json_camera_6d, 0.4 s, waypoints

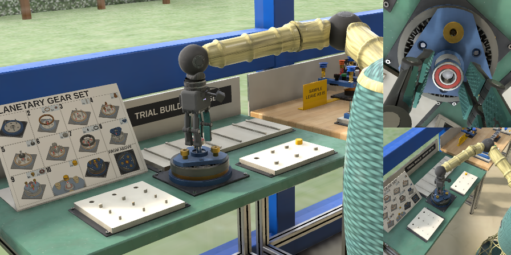R 20 29 1638, 6 96 28, -52 27 -81, 46. Camera 615, -6 -96 -28
{"arm": {"position": [0.020, 0.029, 1.638], "rotation": [0.851, 0.098, -0.516, -0.522, 0.272, -0.809], "gripper": 0.046}}

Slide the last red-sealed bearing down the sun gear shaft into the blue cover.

{"arm": {"position": [0.019, 0.016, 1.634], "rotation": [0.851, 0.097, -0.516, -0.522, 0.272, -0.809], "gripper": 0.046}}
